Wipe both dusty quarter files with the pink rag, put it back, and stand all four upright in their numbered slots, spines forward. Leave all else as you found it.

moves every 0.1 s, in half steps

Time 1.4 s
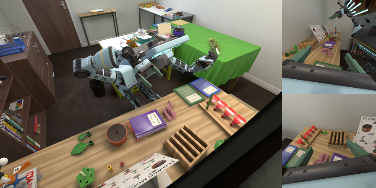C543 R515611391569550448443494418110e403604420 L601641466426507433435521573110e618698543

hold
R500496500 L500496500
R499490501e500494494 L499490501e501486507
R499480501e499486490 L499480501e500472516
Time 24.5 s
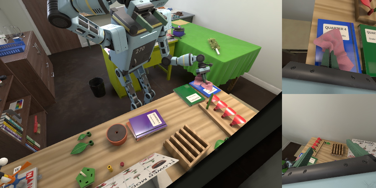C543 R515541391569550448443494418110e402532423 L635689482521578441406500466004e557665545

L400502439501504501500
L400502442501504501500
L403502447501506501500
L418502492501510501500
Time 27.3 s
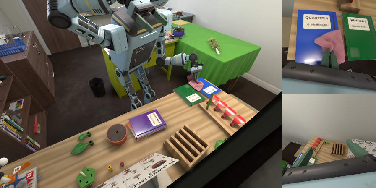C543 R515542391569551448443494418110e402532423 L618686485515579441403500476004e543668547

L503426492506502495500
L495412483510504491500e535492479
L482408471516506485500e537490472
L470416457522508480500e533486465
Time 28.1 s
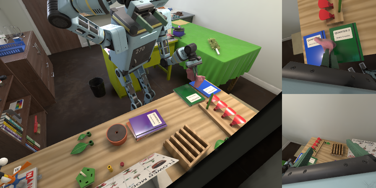C543 R515542391569551448443494418110e402532423 L603658466533586462406532493004e553663534

L433488421520516474500
L430496421517518477500e491486460
L430504421512518481500e487488464
L430512421508518485500e482488465
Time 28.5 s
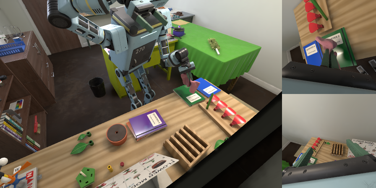C543 R515542391569551448443494418110e402532423 L588658449542585467412547509004e551660525

L428520419505518490500e476488467
L428524419502520493500e475488469
L428530419497520497500e476490473
L427536420496522504500e490490477
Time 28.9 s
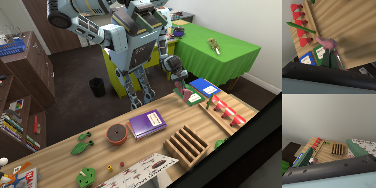C543 R515542391569551448443494418110e402532423 L572664431540583462416550521004e546658518

L427542420494524511500e501488480
L428548422491526516500e507488483
L427558426487526528500e506492489
L428564430486528536500e513494491
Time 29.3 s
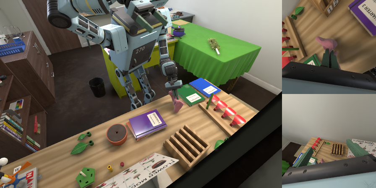C543 R515542391569551448443494418110e402532423 L556676415520585451414539534004e547655514

L436568439486530544500e519494494
L446566451487530549500e513494497
L457560466488526550500e507494496
L467550478490522546500
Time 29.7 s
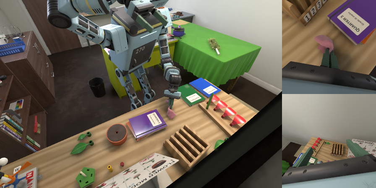C543 R515541391569550448443494418110e402532423 L545689406481581444414513549004e549654512

L481538488492518539500
L489526494494512529500
L496514498498506515500
L500506500500502506500
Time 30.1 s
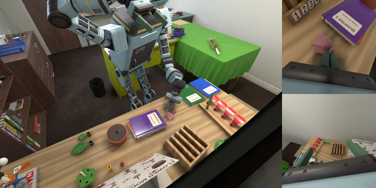C543 R515542391569550448443494418110e402532423 L543694404463574444417500555004e550652510

hold
hold
hold
hold
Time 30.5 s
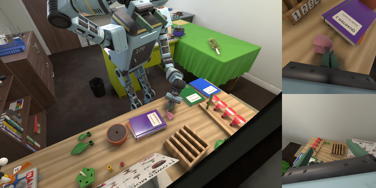C543 R515542391569550448443494418110e402532423 L543694404463574444417500555004e550652510

hold
hold
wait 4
L500500500500500500540
L500500500500500500540
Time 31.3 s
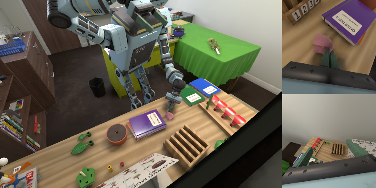C543 R515542391569550448443494418110e402532423 L543694404463574444416500555008e550652510

L500500500500500500538
hold
hold
L500500500500500500497
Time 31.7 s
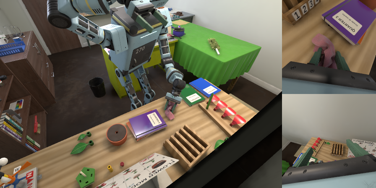C543 R515542391569550448443494418110e402532423 L543694404463574444416500555046e550652510

L500500500500500500490
hold
L500500500500500500510
hold
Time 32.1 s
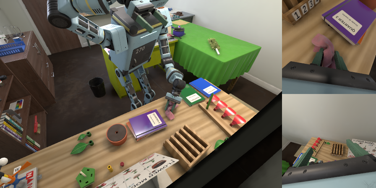C543 R515542391569550448443494418110e402532423 L543694405463574444416500555044e550652510

hold
L500500500500500500497
hold
L500500500500500500503
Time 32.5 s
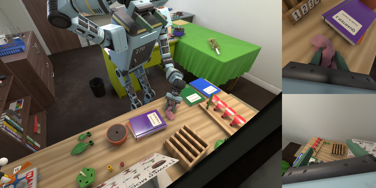C543 R515542391569550448443494418110e402532423 L543694405463574444416500555043e550652510

L501496501
L504482507
L509464513
L514438522
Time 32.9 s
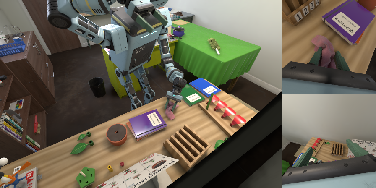C543 R515542391569550448443494418110e402532423 L544690406463574444416500555046e551653512

L525428531501498499500
L546448542502490496497e525514534
L563474553503482495488e525522547
L577492560503478495500e524524554
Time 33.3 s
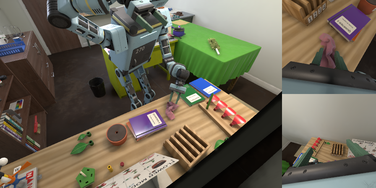C543 R515542391569551448443494418110e402532422 L553679415469576442413502549033e555656519

L583500560502478496492e524520554
L584504562503478497500
L583506563504478499492
L583510563503478500500
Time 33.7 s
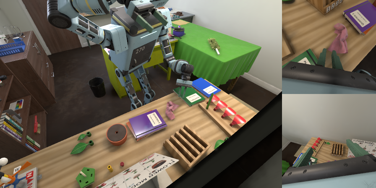C543 R515541391569550448443494418110e402532423 L571679428481578440406503534017e560660530

L583516560503478500497
L579526559504478502500e518508548
L570536552503480503500
L556542542501482504500
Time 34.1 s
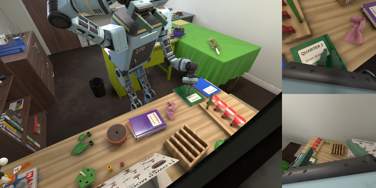C543 R515542391569551448443494418110e402532422 L588684441490579439402502519014e563662540

L536544529501486504500
L519538515501492501500
L508530506500496500500
L504516502500498500500
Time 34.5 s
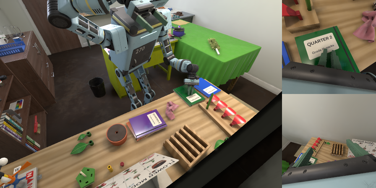C543 R515541391569550448443494418110e402532423 L593691445493578438401500512014e562663544

L501514501
hold
hold
L499514501
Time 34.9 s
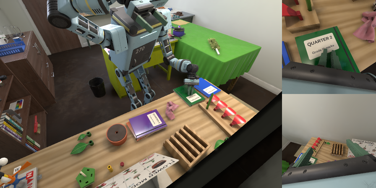C543 R515542391569550448443494418110e402532422 L593691445493578438401500511014e562664544

L489512502
L473512505504498502500
L447512510504498502500
L430514514506498500500
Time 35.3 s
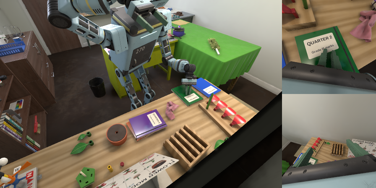C543 R516542391569551448443494418110e403532422 L587691446494579438400501510014e559665546

L421514516506496500500
L428514515504496502500
L444514512504498502500
L464514508504498502500
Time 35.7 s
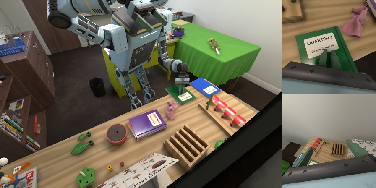C543 R515542391569550448443494418110e402532423 L575691449497579439400501507013e549668550

L480512504
hold
hold
L490496506495502507500e481502506
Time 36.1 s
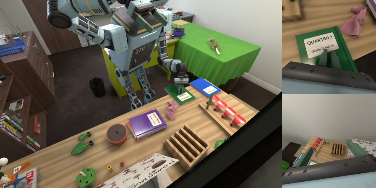C543 R515542391569551448443494418110e402532423 L574691449496579439400500506014e548668550

L486476515485502510500e462506515
L487450528466500516500e455506543
L492440542453496523506e456504571
L497444554450488528500e451500583
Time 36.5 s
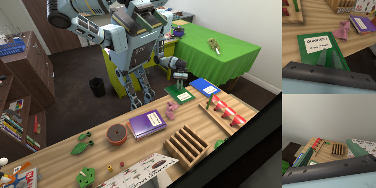C543 R515541391569550448443494418110e402532423 L571681456488559420401488506020e539669559

L502454562451482532510
L505466565457478538500
L507478568463474543507
L509490567470474548500
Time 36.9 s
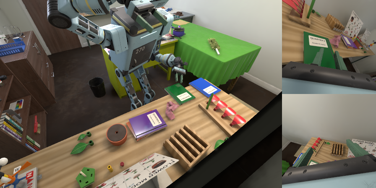C543 R515541391569550448443494418110e402532423 L573674471490530405409460497035e526667575

L510498563476474551506
L511508560481478554500
L509516556487482557503
L510524550489488560500
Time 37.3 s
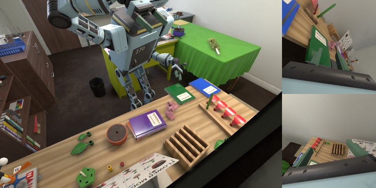C543 R515541391569550448443494418110e402532422 L575676483496516401434426491044e516663582

L509530543489492560500
L508540539492496560500
L508546533492498560500
L507556523492502558500
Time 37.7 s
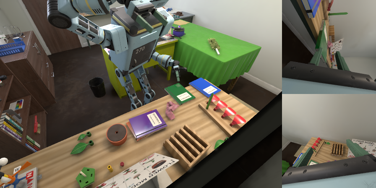C543 R515541391569550448443494418110e402532423 L577685491493507400474404495044e516663584

L505562514491506553500
L502554506492506539500
L503540500494504524500
L500522497498502513500
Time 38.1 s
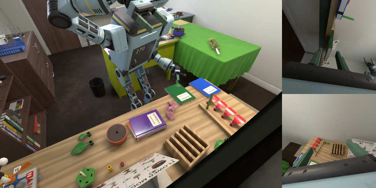C543 R515542391569551448443494418110e402532423 L578695493489500401500400500044e522665581

L499508499
hold
hold
R491508484500502500500 L500492503500502497500
R481518463501506499500 L500482503499504493500
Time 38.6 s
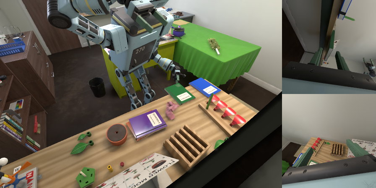C543 R515542390568550447442494419110e402533422 L578695493488500401500400500044e522665581

R468532440504510499500 L500472503498508489500e503498503
R459544424504514499497 L499464501497510487500e507500505
R454556418504516499500 L499460496495512483500
R454566421506516500495 L501460492496514480496
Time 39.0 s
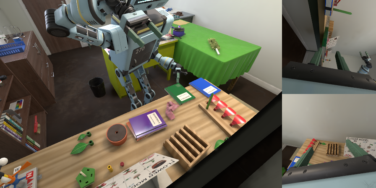C543 R506551375564551443435497424107e397543417 L578688493481499402490401503044e524665582

R456572427507514502500 L502462487497516479500
R460580431508514503494 L502466485497516479494
R463586437507514505500 L503468479496518477500
R465592445507512505495 L504470475497520476497
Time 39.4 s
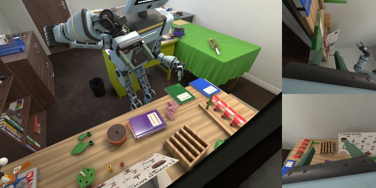C543 R497568360557556440427499431096e393557412 L578680489469501405474404508037e531666582

R472596453507510505500 L505474472500520473500
R477602459508510506494 L506476468500520473497
R481606466508508506500 L505480463502522472500
R486608475508506506494e504590480 L507484462502522472497
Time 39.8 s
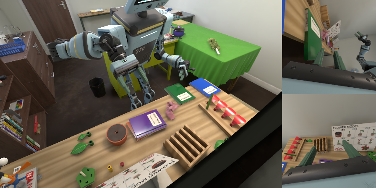C543 R492590351551561439423501436085e392573407 L579675482455508411457411513031e543666578

R491610484509506508500 L507488459503522470500
R498612491509504508495e505554493 L510490457505522469497
R503612500508502506500e503502497 L510492454505520466500
R509610508508502506494e512440495 L510498454505520466496
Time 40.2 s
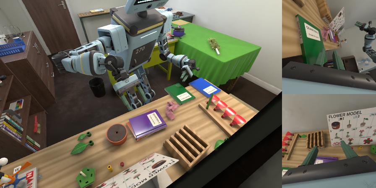C543 R491614349546568443421501438074e393583405 L581673472445522419440422520025e557665571

R515606516508500509500e533404486 L511500455506520468500
R527612527508498509494e560404474 L513500454508518466497
R532610536508494506500e568438469 L514508453509516468500
R533598540508494506494 L514508453508514466497
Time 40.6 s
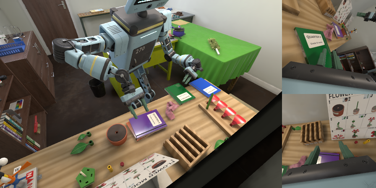C543 R495637354542573447422500438062e403566400 L583674462442540429426438525018e568662561

R537590545507494505500 L513508457508514466500
R544588552507492505500 L513512457508512466500
R547582560504490504500 L515516457505510466500
R551574564504490504500 L514516458505510466500
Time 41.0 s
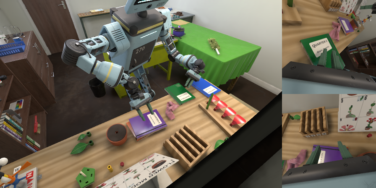C543 R505655364542577452425500433056e419567392 L586676453448557436415457530015e575659552

R554568570503490503500 L514518461506510468500
R556560576503488503497e582534478 L515520465505508469500
R557554580503488500500 L515522468503506470500
R562546582501486499500 L512524471502506472500
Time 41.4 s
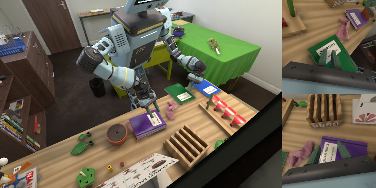C543 R517669380544579457431500428053e437574387 L589681445459570442410476535015e579656545

R561536584500486500500 L512524474502504475500
R561530587500486500500e585532499 L511528479501504477500
R560522586499486499500 L509526484500504479500
R555514580497488497500 L506526489500502482500
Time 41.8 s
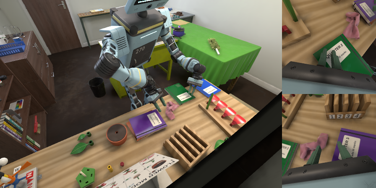C543 R531676399549579462439500421053e457581386 L591687440469576443408492538015e579655541

R546508567499490496500 L505522493499502487500
R535502555499492496500 L504518496501502492500
R525500540499494499500e532518509 L503514497499500493500
R519500531499496499500e514522504 L500512500500500494500
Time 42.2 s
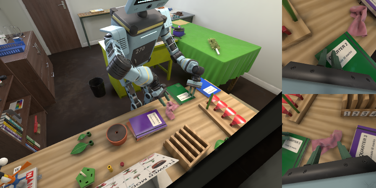C543 R539677411553577464444500417053e468585389 L592691439475578443408499539015e578655541

R512500516e503518500
hold
hold
hold
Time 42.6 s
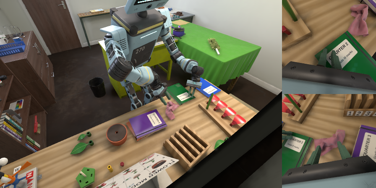C543 R540677413553577464444500417053e469587389 L592691439476579443408500539015e578655541

hold
R499502499
R497502497
R493502493501500501500
R491500490500502503500
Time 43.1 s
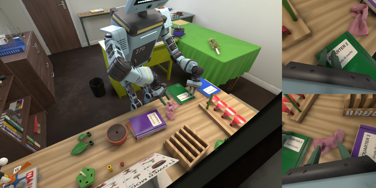C543 R539677412553577464444500417053e468587388 L592691439476579443408500539015e578655541

R487500485501504504500e496484498
R483502481501504504500e493482498
R479502476501504504500e490480498
R476502473502506506500e487476498
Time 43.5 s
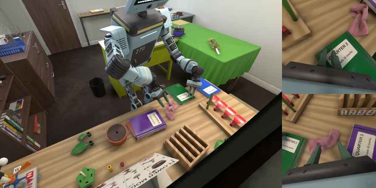C543 R535677408549579463442499419053e466584388 L592691439476579443408500539015e578655541

R472502471504508507500e483474496
R468500467504510507500e485470498
R463500464504510507500e483470499
R460498461504512507500e476466497
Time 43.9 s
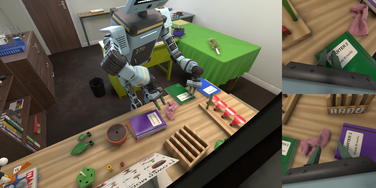C543 R528677400542582462436498423053e462578388 L592691439476579443408500539015e578655541

R454498460507514507500e476468500
R450496459507516507500e474468501
R447492459507518507500e469464501
R444492458508520506500e467462502
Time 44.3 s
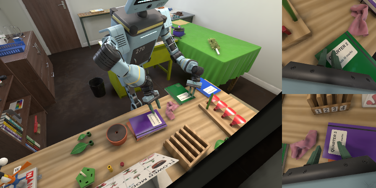C543 R517676392533586462427498432053e456570388 L592691439476579443408500539015e578655541

R442492458510522505500e466460504
R439488461511524504500e461464505
R436486464513528502500e457464509
R435486466514530501500e458462510
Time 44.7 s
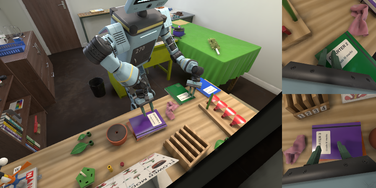C543 R503673384525590464415503447053e447562389 L592691439476579443408500539015e578655541

R432488469516530500500e451466511
R436484473516532497500e451466514
R438484478517534493500e449470515
R439486485519536491500e445472517
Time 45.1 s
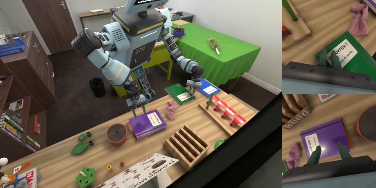C543 R489670379521593470405512470053e436555392 L592691439476579443408500539015e578655541

R443484489519538488500e442474519
R445486495522540486500 L500506500
R453486499524540482500
R460486503523540477500
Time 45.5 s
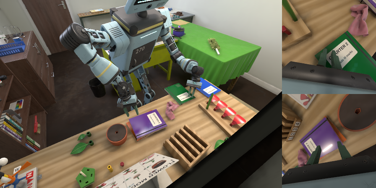C543 R478667378526594479404527502053e423551397 L592691439476579443408500539015e578655541

R466488506524542476500
R474488510524542473500
R482488510524542470500e439508525
R491490514526542466500e439514525
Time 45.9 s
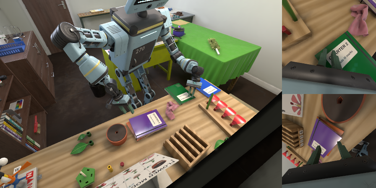C543 R473664380541590485418543538053e410551402 L592691439476579443408500539015e578655541

R496488514528542465500e442518525
R503488513526542463500e446524524
R512486511526540461500
R516486512528540459500e453534520
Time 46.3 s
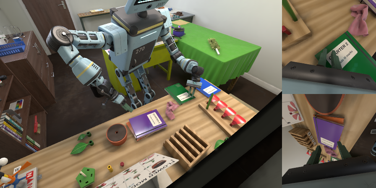C543 R474661383561578486449552569053e398556408 L592691439476579443408500539015e578655541

R519484507527540458500e453540520
R522484504527540458500e461544516
R525484502527538458500e468544512
R528484499527536458500e471548510
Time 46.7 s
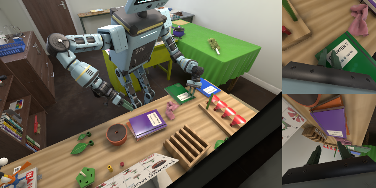C543 R479657384578559479489546588053e390565411 L592691439476579443408500539015e578655541

R527484497528536459500e475548508
R527486495528536459500e484550503
R527488495526534461500e492552499
R526490493526532463500e495546497
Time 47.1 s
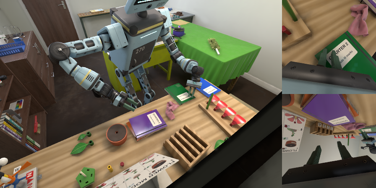C543 R485654383586539467525525594053e386576412 L592691439476579443408500539015e578655541

R525490492528530465500e500544494
R525494492526530466500e503546492
R530498495522526470500e514546485
R564496524510506478500e528552478
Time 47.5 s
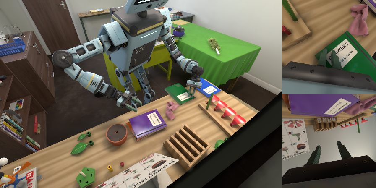C543 R491653382586525455546501589053e387585410 L592691439476579443408500539015e578655541

R600490574482466495500
R607484603456440507500
R584492607445436514500
R565494597441440512500e520536490
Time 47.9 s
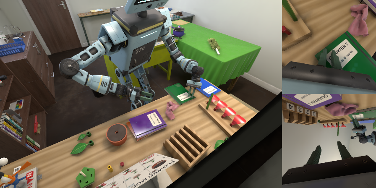C543 R512651402597521486507531595053e395595404 L592691439476579443408500539015e578655541

R551496588437444508500e516538494
R542500586433446506500e514540498
R534500571436452503500e513538499
R525502555439460501500e508536503
